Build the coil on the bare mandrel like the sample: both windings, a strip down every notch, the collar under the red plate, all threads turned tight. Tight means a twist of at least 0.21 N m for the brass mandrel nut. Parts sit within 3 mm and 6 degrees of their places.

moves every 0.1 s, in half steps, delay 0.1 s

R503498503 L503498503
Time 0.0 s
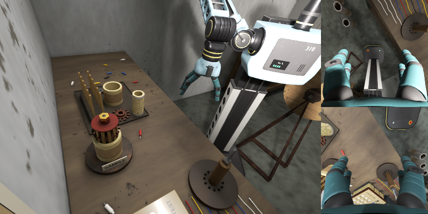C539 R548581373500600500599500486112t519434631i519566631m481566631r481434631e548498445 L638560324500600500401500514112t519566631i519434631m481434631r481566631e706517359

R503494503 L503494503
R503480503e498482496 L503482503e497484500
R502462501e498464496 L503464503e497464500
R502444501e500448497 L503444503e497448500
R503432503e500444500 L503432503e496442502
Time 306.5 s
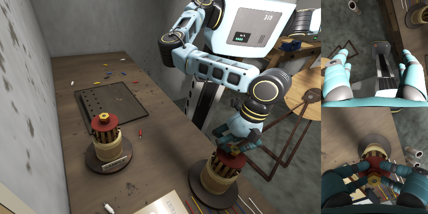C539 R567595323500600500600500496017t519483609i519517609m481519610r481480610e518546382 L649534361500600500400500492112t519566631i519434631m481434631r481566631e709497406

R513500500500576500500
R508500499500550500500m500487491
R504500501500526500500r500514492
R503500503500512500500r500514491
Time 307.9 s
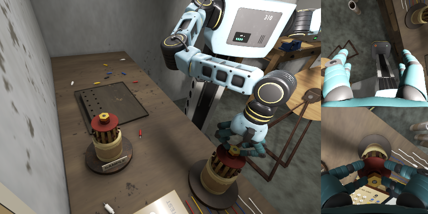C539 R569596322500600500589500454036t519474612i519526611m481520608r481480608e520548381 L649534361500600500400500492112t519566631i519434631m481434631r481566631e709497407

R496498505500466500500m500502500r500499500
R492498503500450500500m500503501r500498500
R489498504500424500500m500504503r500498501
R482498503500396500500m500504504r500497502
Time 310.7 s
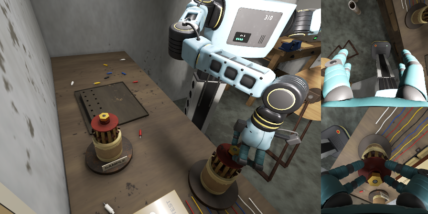C539 R571595317500600500477500403037t519473612i519527611m481527611r481474611e523537377 L649534361500600500400500492112t519566631i519434631m481434631r481566631e709497407

R501498508500462500500
hold
hold
hold
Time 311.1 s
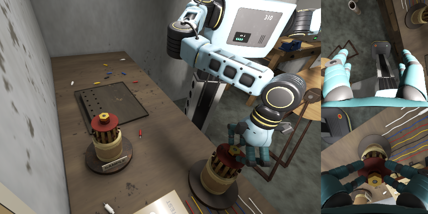C539 R572595318500600500506500400037t519473612i519527611m481527611r481474611e522537378 L649534361500600500400500492112t519566631i519434631m481434631r481566631e709497407

hold
R499498502500502500500t500503498i500496498m500496498r500503498
R499500502500504500500t500509498i500490498m500490498r500509498
R499500502500508500500t500507499i500494499m500493499r500506499
R499500502500512500500t500505496i500491495m500491495r500509495
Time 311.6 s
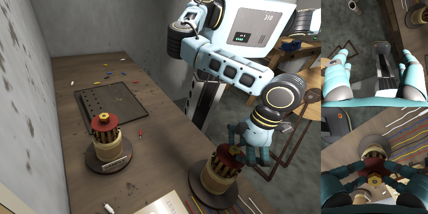C539 R571595318500600500506500400030t519477610i519523610m481524610r481476610e522537377 L649534361500600500400500492112t519566631i519434631m481434631r481566631e709497407

R500498500500518500500t500509493i500486490m500485490r500515490
R500498500500526500500t500510491i500483487m500482486r500518486
R498496496500542500500t500507496i500490493m500484489r500516489
R497496495500560500500t500497503i500508507m500498500r500502500
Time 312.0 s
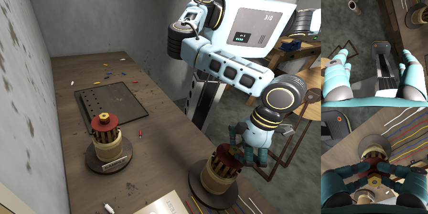C539 R571596318500600500497500400006t519486606i519509602m481519609r481481608e523537377 L649535361500600500400500492112t519566631i519434631m481434631r481566631e709497407

R495496490500590500500r500502501
R490498487500618500500m500497500
R486500485500636500500m500495499r500504499
R482500487500646500500
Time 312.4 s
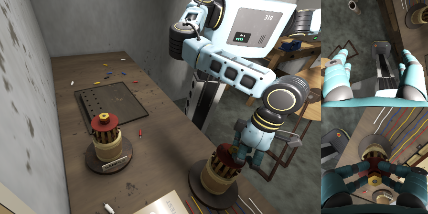C539 R571595316500600500454500411015t519484609i519515608m481520610r481480610e524537377 L650534361500600500400500492112t519566631i519434631m481434631r481566631e709497407

R478500492500648500500m500494498r500505498
R477500496499650502500m500493497
R475500502499648502500r500506498
R476500506499648502500m500493496r500506497
